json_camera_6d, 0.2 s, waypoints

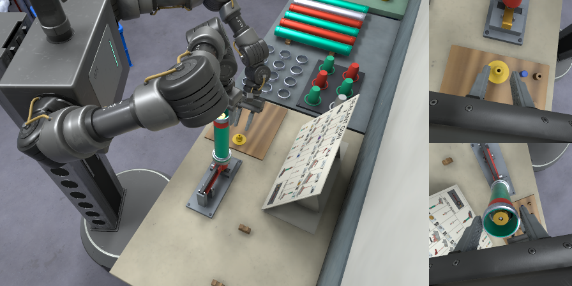R 21 -83 1018, 2 58 82, -80 -48 36, 63. L 104 -68 1308, -25 89 38, -89 -37 29, 35. Base. Camera 1109, -2 -58 -82
{"right": {"position": [0.021, -0.083, 1.018], "rotation": [-0.599, 0.662, -0.451, -0.800, -0.480, 0.359], "gripper": 0.063}, "left": {"position": [0.104, -0.068, 1.308], "rotation": [-0.394, 0.264, -0.881, -0.886, -0.365, 0.287], "gripper": 0.035}, "base": [0.000, 0.000, 0.000]}

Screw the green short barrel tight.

{"right": {"position": [0.021, -0.084, 1.018], "rotation": [-0.097, 0.813, -0.574, -0.995, -0.067, 0.072], "gripper": 0.063}, "left": {"position": [0.104, -0.068, 1.308], "rotation": [-0.395, 0.263, -0.880, -0.885, -0.366, 0.288], "gripper": 0.035}, "base": [0.000, 0.000, 0.000]}
